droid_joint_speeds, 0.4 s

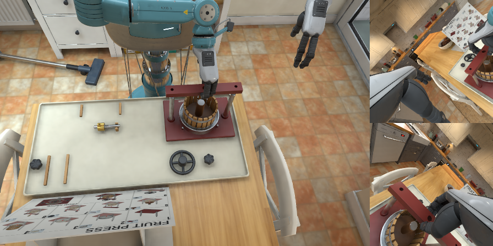R joints 102 -11 -94 80 62 -87 89, 460 139 204, -1 -4 -100, 100 6 -1, 25, tips 18 26 124, 22 66 125, 5 66 125. L joints 78 82 -42 115 87 -85 22, 424 391 329, 0 0 -100, -98 17 0, 96, tips 15 12 123, 21 -106 124, 4 -106 125. Torso joints 379. Base. Camera 932 -12 860, -47 10 -88, 10 99 6

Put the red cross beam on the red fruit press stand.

[-0.17, 0.01, 0.08, 0.02, -0.19, -0.08, -0.02, 0.89, 0.000, 0.000, 0.000, 0.000, 0.000, 0.000, 0.000, 0.000, 0.000, 0.02, -0.01, 0.01, -0.01, 0.01, -0.03, 0.00, 0.00, 0.000, 0.000, 0.000, 0.000, 0.000, 0.000, 0.000, 0.000, 0.000, -0.006, 0.000, 0.000, 0.000]
